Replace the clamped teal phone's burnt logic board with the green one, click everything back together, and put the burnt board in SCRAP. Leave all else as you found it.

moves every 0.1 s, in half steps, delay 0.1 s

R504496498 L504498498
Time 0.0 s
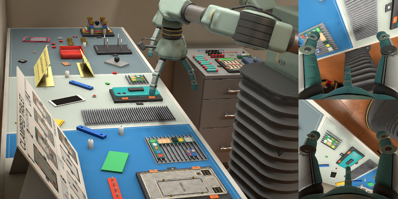C522 R521634701500600500539500408142t500418647i571541647m429541647e569551747 L522634609500600500461500592142t500582647i571459647m429459647e571574558

R504492498 L504492498
R504480498e495484498 L504480498e498484505
R502462499e495466498 L502462499e498466505
R502444499e497450497 L502444499e498452505
R503438501e498446496 L504438500e498448505
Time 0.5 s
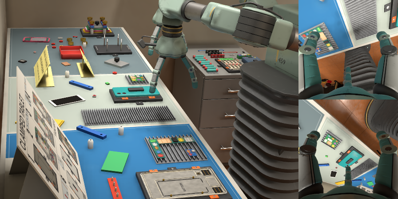C522 R521631701500600500539500408142t500418647i571541647m429541647e570549747 L522631609500600500461500592142t500582647i571459647m429459647e571571558

R504438500e498448496 L504440500e500448504
R504446498e495450498 L504446498e498452505
R504448498e494452496 L504450498e498454505
R502456499e492456497 L504456498e497458503
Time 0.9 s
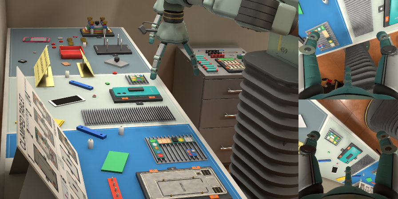C522 R521620701500600500539500408142t500418647i571541647m429541647e570539747 L522620609500600500461500592142t500582647i571459647m429459647e571561559

R502466499e491464499 L504468498e496468502
hold
hold
hold
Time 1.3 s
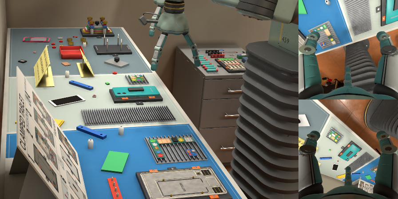C522 R521614701500600500539500408142t500418647i571541647m429541647e569532747 L522614609500600500461500592142t500582647i571459647m429459647e571554558

L502496499
hold
hold
B502499498
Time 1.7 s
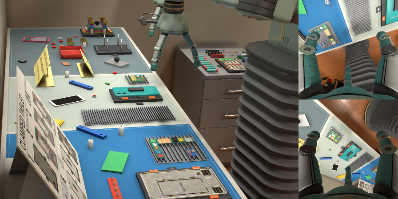C522 R521615701500600500539500408142t500418647i571541647m429541647e569532747 L522614609500600500461500592142t500582647i571459647m429459647e571555558

B511496491
R502498499 B523491480
B534486471
B541483464
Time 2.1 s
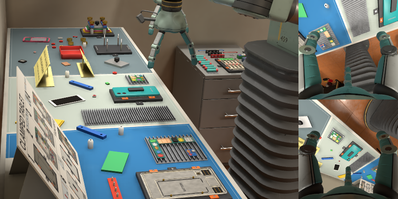C522 R520614704499600500537500407142t500418647i571541647m429541647e567532749 L518613612499600500463500593142t500582647i571459647m429459647e564555561

B545482462
B544482463
B538485468
B527489475
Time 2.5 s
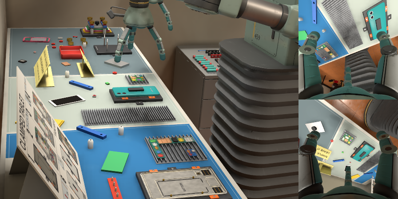C522 R505615717501600500526500404142t500418647i571541647m429541647e560532756 L494615627501600500474500596142t500582647i571459647m429459647e537555570

B515494486
hold
hold
hold
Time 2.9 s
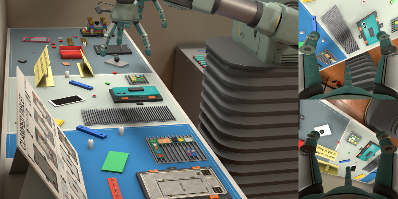C522 R502615724500600500522500402142t500418647i571541647m429541647e559532761 L486614634500600500478500598142t500582647i571459647m429459647e526554574

hold
hold
hold
hold
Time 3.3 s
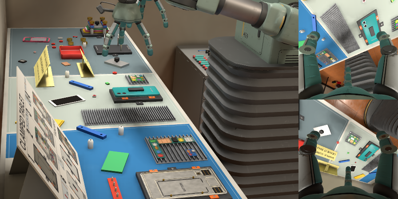C522 R503615723500600500522500402142t500418647i571541647m429541647e558532760 L487614633500600500478500598142t500582647i571459647m429459647e526555574

hold
hold
R505500496500490500500t500508500i493496500m507496500 L508498493
R501504493501478502500t500512500i490494500m510494500 L509500485
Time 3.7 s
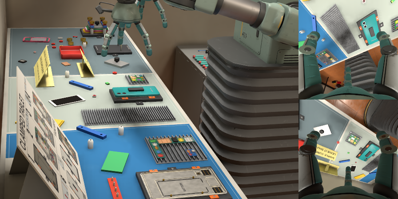C522 R502615723500600500522500402142t500418647i571541647m429541647e558532760 L487614633500600500478500598142t500582647i571459647m429459647e526555574

R498512484501466502500t500511500i490494500m510494500 L514500471
R497516471501460502500t500508499i491495499m509495499 L521498457
R495522457501458502500t500506500i491495500m509495500 L531496442
R495526444501458502500t500505500i491495500m509495500 L537496431
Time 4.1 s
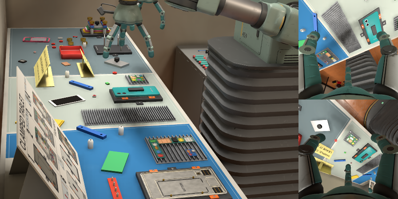C522 R502617721499600500539500408120t500431647i559534647m441534647e556532759 L489615629500600500478500598142t500582647i571459647m429459647e527554569

R495532435501458502500t500506500i496498500m504498500 L543496420
R493536429501458502500t500507500i496498500m504498500 L546498410
R492542428501458502500i500500499m500500499 L550498404
R490544428501460502500t500506501i486492500m514492500 L552498399
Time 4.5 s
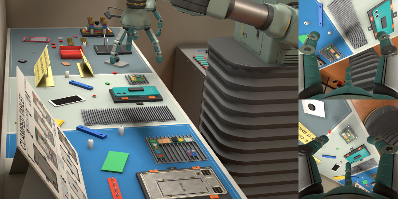C522 R500623710499600501562501421104t500439647i551530647m449530647e546532754 L495614615500600500478500598142t500582647i571459647m429459647e531554554

R492546428499460503500t500499500i498499500m502499500 L554498394
R492546428499458503500t500501500i498499500m502499500 L557498391
R492548428499458503500t500501499i504502500m496502500 L558496388
R492548428501458502500 L559496390
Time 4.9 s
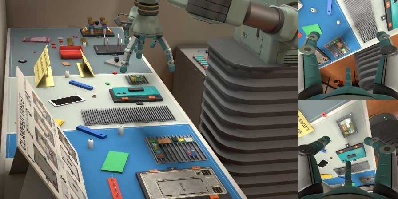C522 R498632697498600501580502440094t500442647i546527647m454527647e534533744 L504615597500600500478500598142t500582647i571459647m429459647e540553535

R490548428501458502500i502501500m498501500 L555498391
R490546428499458503500e437536441 L554498394
R490544428499458503500e441546451 L552498399
R491542430499460503500e446544446 L550498406
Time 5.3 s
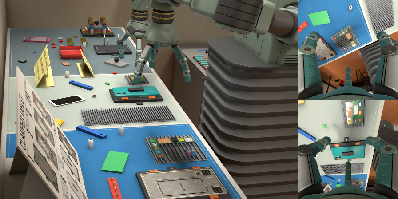C522 R495641684497600501593503463095t500444646i548528647m452528647e522537732 L514615577500600500478500598142t500582647i571459647m429459647e554554518

R492538432499458503500e451534438 L546498417
R491534435499458503500e458532439 L540498423
R492528443501458502500e465532452 L534496434
R495524455501460502500e471536466 L528498446
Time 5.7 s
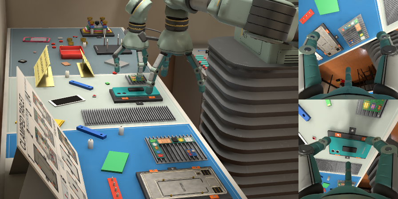C522 R493649671496600499599504489096t500444646i548528647m452528647e513543722 L522615560500600500478500598142t500582647i571459647m429459647e568555507

R497518471500458504500e481530480 L522496463
R500514485499460503500e488524492 L514498477
R500510496499470503500e492518497 L509496490
R502508499500482500500e494512496
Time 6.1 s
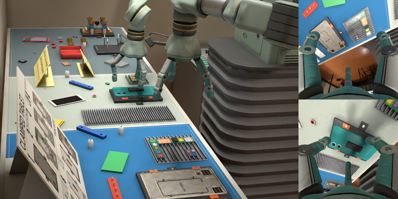C522 R492653664494600498598506518096t500444646i548528647m452528647e509549718 L526615552500600500478500598142t500582647i571459647m429459647e577556502

Re496510500
R503502501
hold
hold
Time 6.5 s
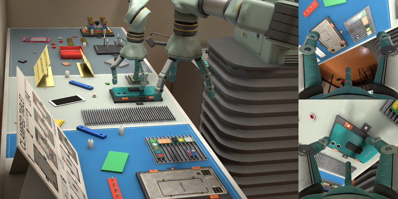C522 R492654664495600498597506523096t500444646i548528647m452528647e508550718 L526614551500600500478500598142t500582647i571459647m429459647e577556502

L503498501
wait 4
R503496503 L503496503
L503494503
hold
hold
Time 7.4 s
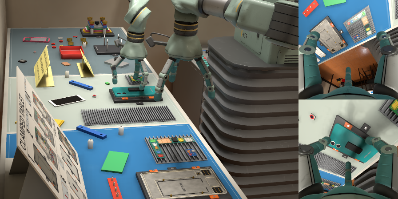C522 R492654665495600498597506523096t500444646i548528647m452528647e509550718 L526614552500600500478500598142t500582647i571459647m429459647e577556502

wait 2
R501502502501498502500
R501506502
R503510501 L503498501
R503512501
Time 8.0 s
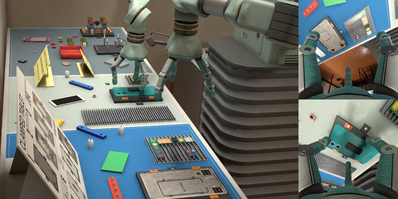C522 R492655665494600499597506524096t500444646i548528647m452528647e508550718 L526614552500600500478500598142t500582647i571459647m429459647e577556502

R502512504
R502512504
R502510504
R503508501
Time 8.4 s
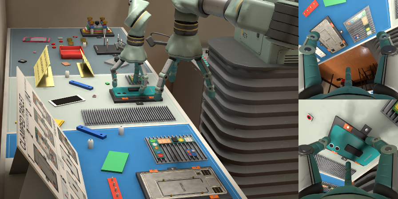C522 R492657665494600499597506524096t500444646i548528647m452528647e508551718 L526614552500600500478500598142t500582647i571459647m429459647e577556502

R503506501
hold
hold
hold
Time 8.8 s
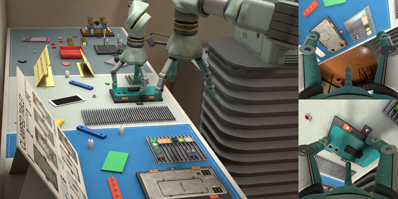C522 R492659665494600499597506524096t500444646i548528647m452528647e507553717 L526614552500600500478500598142t500582647i571459647m429459647e577556502

R492488501500500496500
R484480498502500488500e498502496
R484480498e498502496
R493488499e497506499
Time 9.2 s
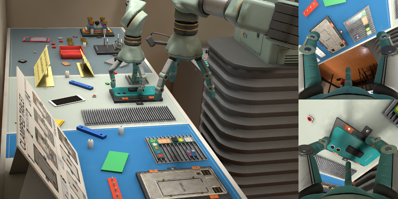C522 R490657665498600499597502524096t500444646i548528647m452528647e507552717 L526614552500600500478500598142t500582647i571459647m429459647e577556502

hold
hold
hold
hold
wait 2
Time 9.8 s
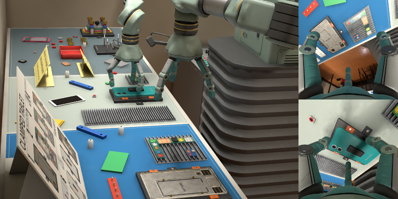C522 R490656665499600499597501524096t500444646i548528647m452528647e507553717 L526614552500600500478500598142t500582647i571459647m429459647e577556502

R503500501
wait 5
R502498504
hold
hold
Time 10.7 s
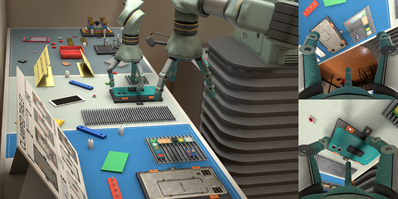C522 R490656665499600499597501524096t500444646i548528647m452528647e507553717 L526614552500600500478500598142t500582647i571459647m429459647e577556502

R503498501
hold
R503494501
R503478503499500503500
R505456507498500505500
R509438518499500507500
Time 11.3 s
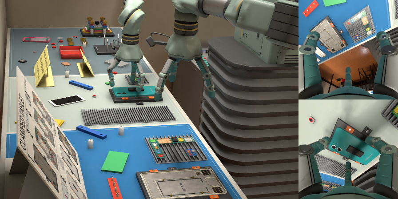C522 R490656665499600499597501524096t500444646i548528647m452528647e508552718 L526614552500600500478500598142t500582647i571459647m429459647e577556502

R514430533499502507500
R523428556
R531430576
R535432587
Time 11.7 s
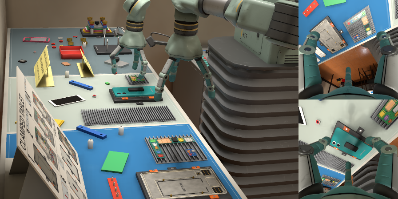C522 R492644670494600498597506523096t500444646i548528647m452528647e514544726 L526614551500600500478500598142t500582647i571459647m429459647e577556502

R536436589
R531444576
R523456557
R514474533
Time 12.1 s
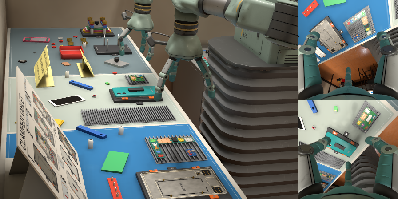C522 R498633686494600498597506523096t500444646i548528647m452528647e528538742 L526614552500600500478500598142t500582647i571459647m429459647e577556502

hold
hold
hold
hold
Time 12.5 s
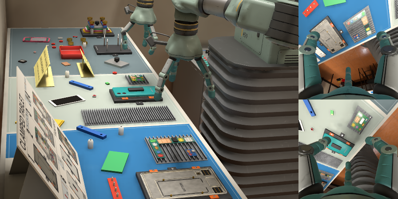C522 R499630690495600498597506523096t500444646i548528647m452528647e532537746 L526614552500600500478500598142t500582647i571459647m429459647e577556502

hold
R503496503
R500494506
R501492513499504503500
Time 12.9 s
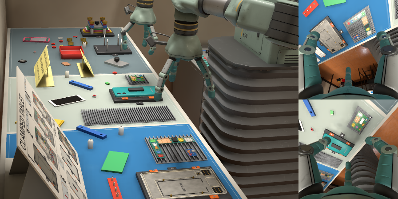C522 R499630690495600498597506523096t500444646i548528647m452528647e532537746 L526614552500600500478500598142t500582647i571459647m429459647e577556502

R497490519499506503500
R498490527500508504500
R496488534502510504500
R497486540502514504500
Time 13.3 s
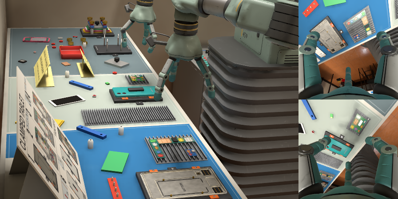C522 R498628693493600498598507520096t500444646i548528647m452528647e535537748 L526614552500600500478500598142t500582647i571459647m429459647e577556502

R496484545500516504500
R498482548500518504500e535502529
R500482554498518505500e541502531
R504484557497520503500e543504532
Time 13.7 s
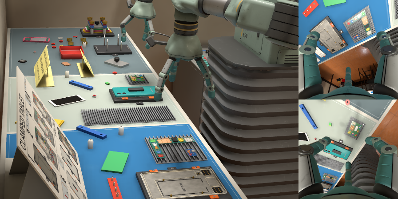C522 R497626701490600499599510511096t500444646i548528647m452528647e541538754 L526614552500600500478500598142t500582647i571459647m429459647e577556502

R504486559497522503500
R508490557495524504500
R510494556494524502500
R513498553492524501500e549530541
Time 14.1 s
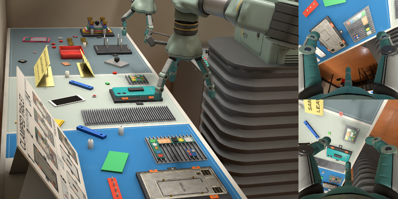C522 R498624711488599498599512497096t500444646i548528647m452528647e550540761 L526614552500600500478500598142t500582647i571459647m429459647e577556502

R513502549489522500500e545534536
R517506543487522501500
R518512534487520499500
R519518525486518497500e532560532
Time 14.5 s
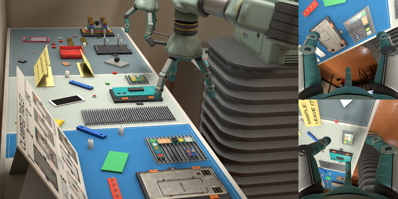C522 R500624720487599493598512482096t500444646i548528647m452528647e560548769 L526614552500600500478500598142t500582647i571459647m429459647e577556502

R517524515483516496500e527564528
R514528503483514496500e519574525
R512530493483510494500e510578520
R510530481481508495500e502586514
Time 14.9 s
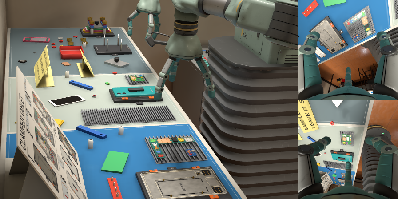C522 R502629723487598484595508471096t500444646i548528647m452528647e566559775 L526614552500600500478500598142t500582647i571459647m429459647e577556503

R507530469480504493500e493582509
R504530455481500495500e477584503
R502528445483496494500e467584492
R497522434484492493500e457584489
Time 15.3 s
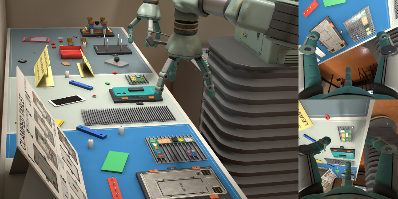C522 R503635718490596472594500467096t500444646i548528647m452528647e565573776 L526614552500600500478500598142t500582647i571459647m429459647e577556503

R495516429486488493500e447574481
R490512422487486494500e439566473
R491506419490482496500e433552467
R490500418493480499500e428544460
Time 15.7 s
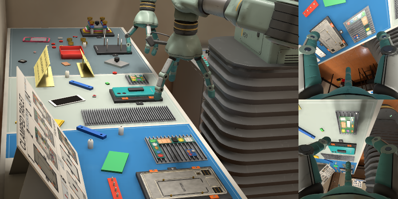C522 R502639705496593463596493473096t500444646i548528647m452528647e557586774 L526614552500600500478500598142t500582647i571459647m429459647e576556503

R490494418497480499500e424530457
R490488418500478500500e424516455
R492484421503478501500e421504450
R491480426505476502500e423494447
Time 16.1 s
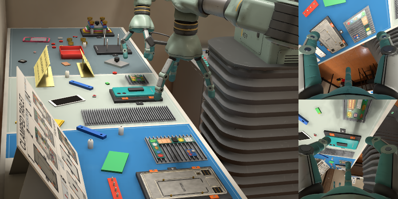C522 R500639690503592460599491486096t500444646i548528647m452528647e544592767 L526614552500600500478500598142t500582647i571459647m429459647e577556503

R494478431508478503500e427486448
R492474438510478504500e431478448
R493472445513480506500e436470448
R493470451514480507500e439458445
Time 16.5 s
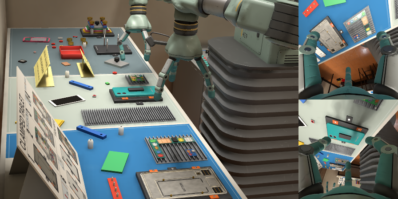C522 R498635678507593465600493500096t500444646i548528647m452528647e531590758 L526614552500600500478500598142t500582647i571459647m429459647e577556502

R493470457516482508500e447456450
R495470465517484510500e452452450 Le496508500
R494470470517486510500e459448452 Le496510500
R495474476517488510500e464452454
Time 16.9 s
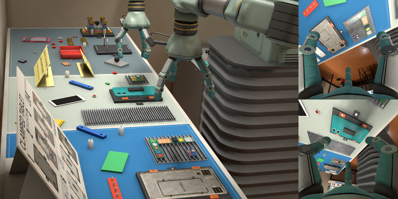C522 R496630670505597475599497511096t500444646i548528647m452528647e521582748 L526614552500600500478500598142t500582647i571459647m429459647e576555502

R494470481516490508500e469450456
R494470485516490508500e475448460
R494474490516492508500e481450463
R495476493515494509500e485456467
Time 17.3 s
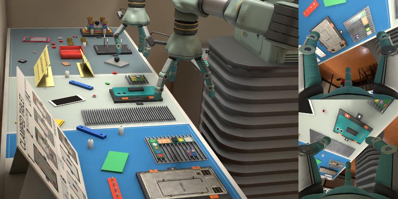C522 R494626666501599486598501518096t500444646i548528647m452528647e515573741 L526614552500600500478500598142t500582647i571459647m429459647e576556502

R494476496513496510500e488462470
R494478496512496508500e489464474
R497484499510496504500e491474478
R497486499508498503500e493480483
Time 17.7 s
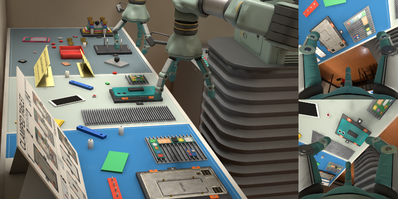C522 R493622665496600495597505522096t500444646i548528647m452528647e513565736 L526614552500600500478500598142t500582647i571459647m429459647e576557502

R500490500504498505500e497484488
R500494500e498494494
Re498498494
R502496499500500500500
